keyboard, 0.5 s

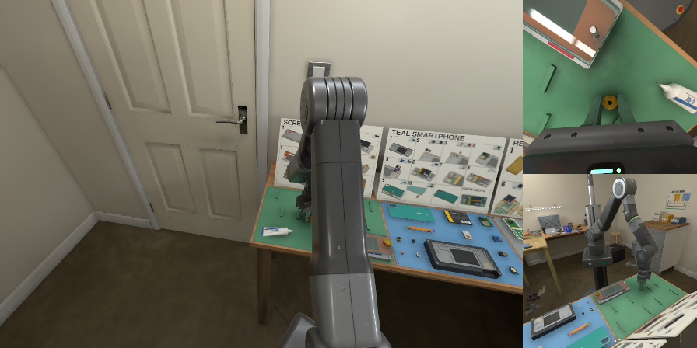R 182 706 609, 0 100 -1, -89 0 -45, 26. Base. Camera 726, 0 63 78, 100 0 0

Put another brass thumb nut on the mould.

> d5 r49 s8 q11 x26
